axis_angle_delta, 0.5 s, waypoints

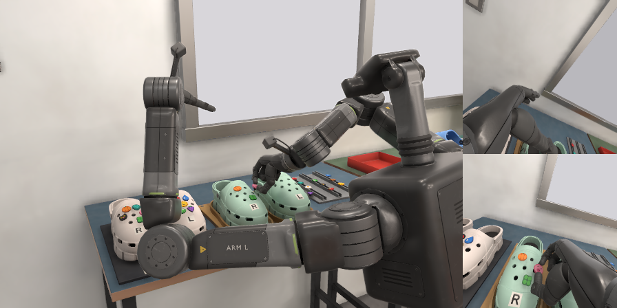R 493 87 118, 36 30 -88, 90 -38 23, 7, tips 18 31 107, 18 62 108, 6 44 66, -10 41 59, -22 40 54. L 565 232 359, 21 -90 -38, -98 -21 -3, 96, tips 15 12 123, 21 -106 124, 4 -106 125, -13 -107 122, -28 -104 102. Base. Camera -279 761 509, 76 -58 -27, -61 -79 -3

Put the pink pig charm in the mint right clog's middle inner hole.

right position: 0.2 0.0 -0.5; rotation: -0.40 -0.16 0.90 1.7; gripper: 0.3; thumb: 0.0 0.2 -0.2; index: 0.0 -0.4 -0.2; middle: 0.0 0.0 0.0; ring: 0.0 0.0 0.1; little: 0.0 0.0 0.0
left position: 0.0 0.0 0.0
base: 0.0 0.0 0.0
